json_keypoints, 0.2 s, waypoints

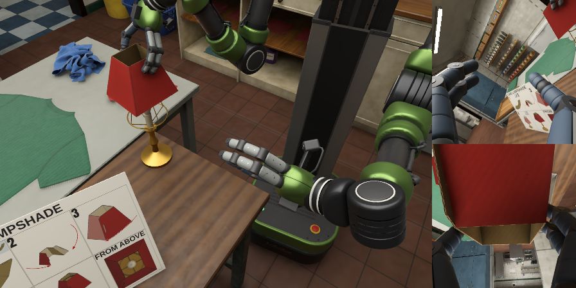R 443 -480 397, 52 -14 -84, 29 96 2, 93, tips 0 -56 145, 12 56 146, -12 52 147. L 675 -105 439, 1 -99 16, -46 -15 -87, 70, tips 0 44 146, 12 -43 147, -12 -43 147. Camera 1007 24 857, -61 -30 -74, -43 90 -1
{"right": {"points": [380.9, -463.2, 498.5, 426.6, -533.8, 396.0, 459.4, -426.1, 398.3], "thumb": [0.0, -55.6, 145.3], "index": [11.5, 55.8, 146.3], "middle": [-11.5, 52.3, 146.6]}, "left": {"points": [674.5, 13.5, 419.4, 654.5, -111.5, 399.6, 696.0, -98.2, 478.2], "thumb": [0.0, 44.1, 145.6], "index": [11.5, -42.8, 146.6], "middle": [-11.5, -43.0, 147.1]}}

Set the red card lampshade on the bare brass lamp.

{"right": {"points": [377.4, -465.2, 495.7, 420.5, -530.7, 392.5, 450.4, -437.8, 392.2], "thumb": [0.0, -51.1, 146.4], "index": [11.5, 51.4, 146.6], "middle": [-11.5, 48.0, 146.8]}, "left": {"points": [674.9, 13.6, 419.3, 654.7, -111.5, 399.3, 696.5, -98.1, 478.4], "thumb": [0.0, 44.3, 145.6], "index": [11.5, -43.2, 146.6], "middle": [-11.5, -43.4, 147.1]}}
